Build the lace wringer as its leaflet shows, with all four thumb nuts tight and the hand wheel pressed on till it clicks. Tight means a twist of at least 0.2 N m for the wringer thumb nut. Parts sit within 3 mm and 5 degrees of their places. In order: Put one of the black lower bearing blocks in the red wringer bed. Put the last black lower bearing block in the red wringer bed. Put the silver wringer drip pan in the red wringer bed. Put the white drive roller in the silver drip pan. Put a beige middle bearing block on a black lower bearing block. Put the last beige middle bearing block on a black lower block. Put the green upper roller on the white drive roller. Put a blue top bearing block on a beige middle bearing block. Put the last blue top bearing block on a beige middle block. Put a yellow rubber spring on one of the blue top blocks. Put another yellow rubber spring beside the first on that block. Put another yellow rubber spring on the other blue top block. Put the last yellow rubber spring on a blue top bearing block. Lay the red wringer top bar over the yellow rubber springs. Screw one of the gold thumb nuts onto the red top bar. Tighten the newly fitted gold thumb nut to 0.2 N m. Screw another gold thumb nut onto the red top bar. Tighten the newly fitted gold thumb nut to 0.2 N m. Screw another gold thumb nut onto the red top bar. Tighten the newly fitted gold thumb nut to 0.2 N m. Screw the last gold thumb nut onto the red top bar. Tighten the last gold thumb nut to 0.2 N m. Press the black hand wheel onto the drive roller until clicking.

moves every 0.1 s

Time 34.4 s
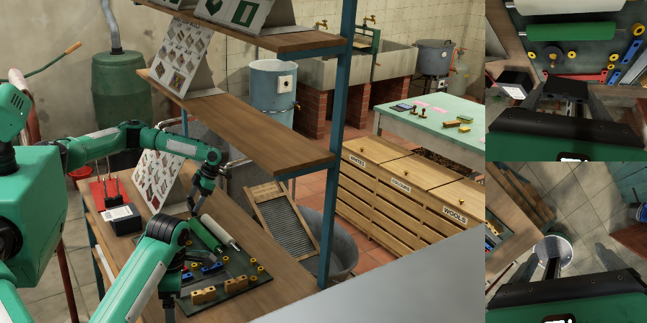C526 R460696454500600500506500400110e416679381 L450728626456588486531500405079e390674667

L457495537499516501500
L458495536499516500500
L458495536500517500500
L457495536500517501500
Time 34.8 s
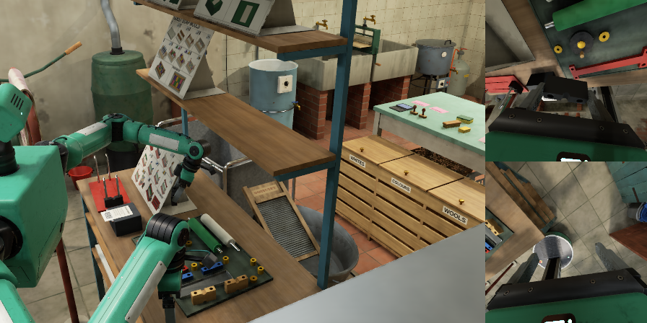C526 R459695454500600500506500400110e416679381 L431726642453588497506500400079e372670675

L458495536500516501500
L459495536500516500500
L459494536500517500500
L459494535500517500500
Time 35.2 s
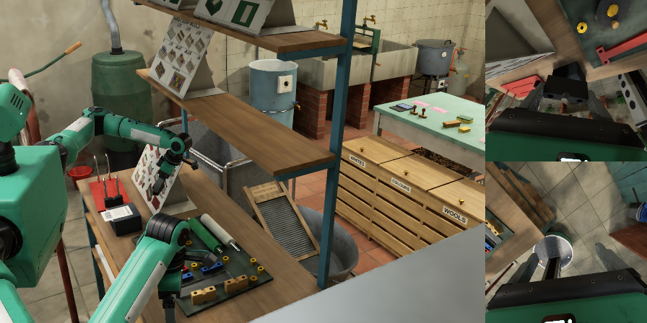C526 R459696454500600500506500400110e416679381 L413724659454588509481499402079e352664679

L459494535500516500500
L459495535500516500500
L459495535501516500500
L460495535501516500500e454487494
